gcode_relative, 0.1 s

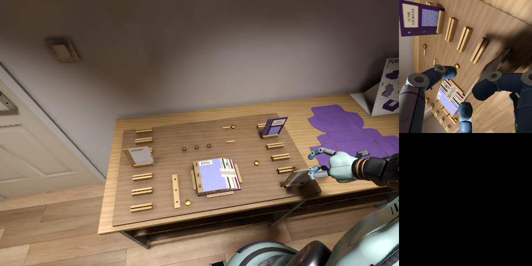R 307 -252 169, 57 22 -79, -82 15 -55, 25, tips 0 -24 147, 16 9 109, -16 9 109. Base. Head -9 52. Camera 43 199 765, 61 -9 -78, -15 -99 0

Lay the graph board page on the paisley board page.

G91 G1 X0.3 Y0.0 Z-0.9 A0.0 B0.0 C0.0 S22.7
M100 (thumb) 0.0 1.5 -1.0
